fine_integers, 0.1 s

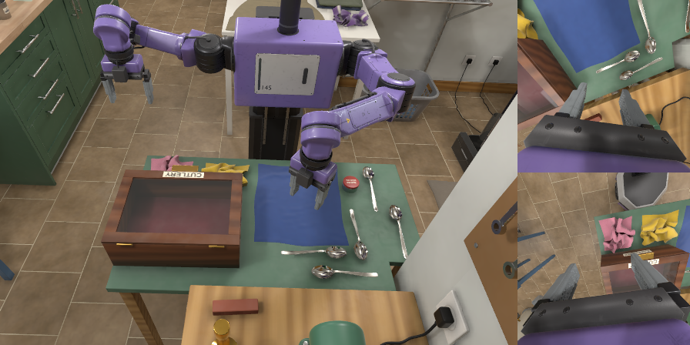R 300 -448 310, 0 0 -100, 0 100 0, 94. L 590 30 244, 1 0 -100, 60 80 0, 60. Base. Camera 1150 -117 931, -68 3 -73, 0 100 4
29998,-44780,31046,-19,31395,-4,9400,58979,3003,24403,9889,29772,47,5984,0,0,0

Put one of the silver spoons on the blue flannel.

29994,-44784,31041,-9,31394,-18,9400,59269,4344,21224,12572,28753,-8,5734,0,0,5
